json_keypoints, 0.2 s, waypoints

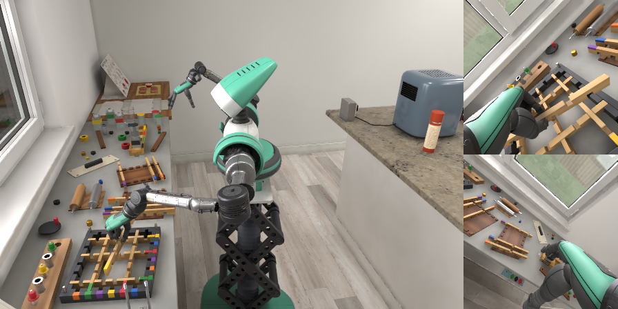R 319 -398 332, 1 1 -100, 98 17 1, 96, tips 15 -12 123, 21 106 124, 4 106 125, -13 107 122, -28 104 102. L 451 389 99, 1 0 -100, -100 1 -1, 0, tips 15 -36 124, 16 -57 126, 7 -45 63, -10 -42 56, -22 -42 51. Base. Camera 30 1441 962, 1 -90 -44, -100 -1 -1
{"right": {"points": [317.6, -399.2, 451.7, 261.5, -408.3, 331.2, 375.7, -388.3, 332.3], "thumb": [15.0, -12.0, 123.1], "index": [21.1, 105.7, 124.2], "middle": [4.0, 106.3, 125.3], "ring": [-12.5, 106.7, 121.6], "little": [-28.1, 104.4, 102.2]}, "left": {"points": [450.6, 389.6, 218.8, 441.1, 389.5, 98.8, 461.5, 389.2, 98.9], "thumb": [15.1, -35.7, 124.2], "index": [16.3, -57.0, 126.0], "middle": [6.7, -45.3, 62.8], "ring": [-10.4, -42.2, 56.2], "little": [-22.0, -41.8, 51.1]}, "base": [0.0, 0.0, 0.000]}

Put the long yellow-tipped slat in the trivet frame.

{"right": {"points": [317.7, -399.3, 451.6, 261.6, -408.5, 331.1, 375.9, -388.5, 332.2]}, "left": {"points": [451.1, 412.5, 198.6, 440.8, 411.7, 78.6, 460.8, 413.6, 78.5], "thumb": [16.0, -44.6, 121.9], "index": [17.8, -46.8, 122.6], "middle": [6.6, -45.3, 62.7], "ring": [-10.6, -42.4, 55.8], "little": [-21.7, -41.9, 51.2]}, "base": [0.0, 0.1, 0.000]}
